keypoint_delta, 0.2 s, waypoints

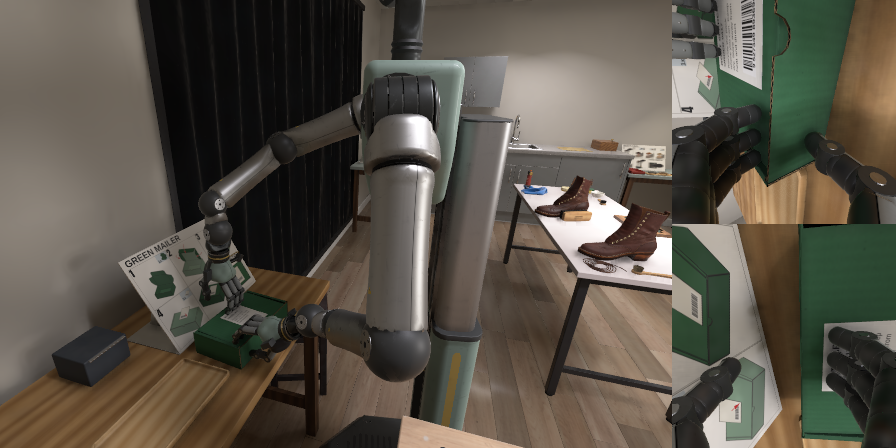R -347 595 892, -9 100 3, 92 10 -38, 76, tips 0 -48 145, 23 47 146, 0 46 146, -23 46 147. L -227 633 745, -76 57 32, 53 82 -23, 38, tips 0 27 145, 23 -28 146, 0 -28 146, -23 -28 146. Base. Camera 688, 0 36 93, 100 -1 0

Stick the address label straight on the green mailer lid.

R510506498503500498495499501t500501500i500499500m500500500r500500500 L500503500493487503510516496t500495499i500503499m500503499r500503500 B500500500
